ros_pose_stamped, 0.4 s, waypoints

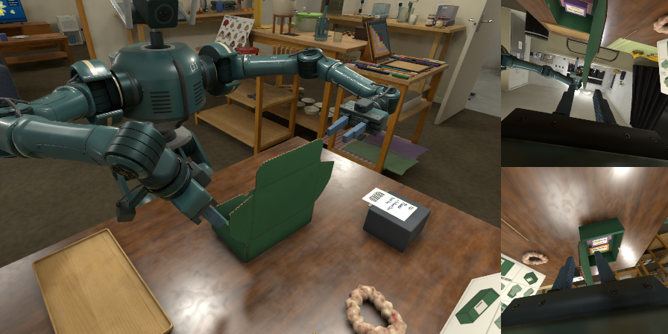R 563 -205 941, 1 53 -85, -100 5 2, 37. L 592 155 1003, -4 -98 -18, 100 -4 0, 34. Base. Camera 910 -438 1314, -61 58 -54, 68 73 2
right_pose: {position: {x: 0.5625, y: -0.2052, z: 0.9410}, orientation: {x: -0.660, y: 0.699, z: 0.197, w: 0.190}}
right_gripper: {position: 0.0374}
left_pose: {position: {x: 0.5915, y: 0.1549, z: 1.0025}, orientation: {x: 0.552, y: 0.532, z: -0.461, w: 0.446}}
left_gripper: {position: 0.0338}
base: {forward: 0.0000, left: 0.0000, turn_left: 0.000}

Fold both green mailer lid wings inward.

right_pose: {position: {x: 0.5721, y: -0.1935, z: 0.9409}, orientation: {x: -0.660, y: 0.700, z: 0.198, w: 0.188}}
left_pose: {position: {x: 0.5898, y: 0.1358, z: 1.0034}, orientation: {x: 0.552, y: 0.532, z: -0.462, w: 0.445}}
base: {forward: -0.0001, left: 0.0000, turn_left: 0.000}
